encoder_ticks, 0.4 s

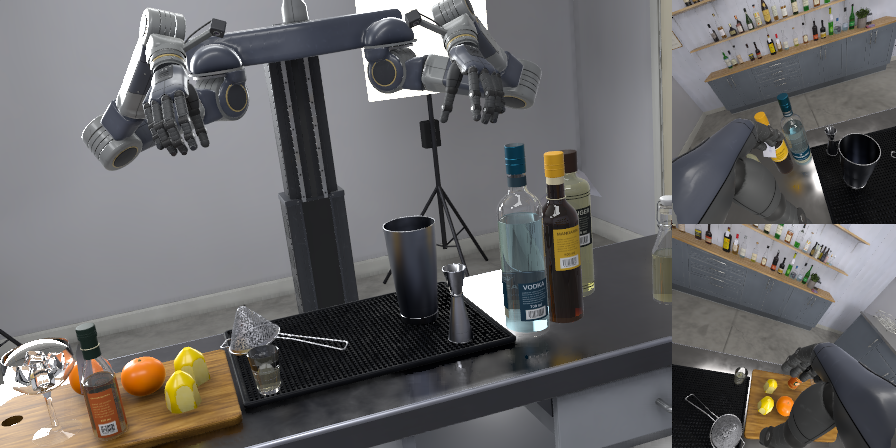R joints 52 86 -48 89 59 -92 46, 579 -305 374, 18 19 -97, 94 -33 11, 75, tips 15 3 125, 21 93 125, 4 93 125, -12 94 122, -28 95 107. L joints 45 81 -55 99 59 -86 59, 565 170 334, 15 -34 -93, -98 -18 -9, 96, tips 15 12 123, 21 -106 124, 4 -106 125, -13 -107 122, -28 -104 102. Torso joints 723. Camera 1827 -359 547, -94 20 -27, 25 96 -14
2645,3026,1499,3061,2714,996,2570,75,15,3,125,21,93,125,4,93,125,-12,94,122,-28,95,107,2565,2967,1425,3180,2725,1070,2715,96,15,12,123,21,-106,124,4,-106,125,-13,-107,122,-28,-104,102,723

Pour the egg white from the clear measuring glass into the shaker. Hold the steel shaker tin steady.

2607,2888,1446,3065,2524,1114,2744,78,15,1,125,21,94,126,4,93,125,-13,94,122,-28,95,107,2615,2762,1351,3269,2562,1226,2834,96,15,12,123,21,-106,124,4,-106,125,-13,-107,122,-28,-104,102,722
